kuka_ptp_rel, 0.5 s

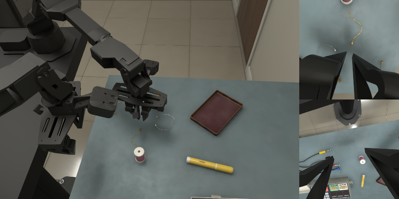R joints 56 33 57 -1 91 55, 350 -50 181, 2 -2 -100, -2 100 -2, 66. L joints 42 48 54 -2 79 115, 471 103 53, 1 4 -100, -95 30 0, 13. Camera 556 -312 633, -9 63 -77, 100 6 -7

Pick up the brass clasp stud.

L: PTP_REL {A1 0.21, A2 1.05, A3 0.44, A4 0.07, A5 -1.62, A6 0.09}
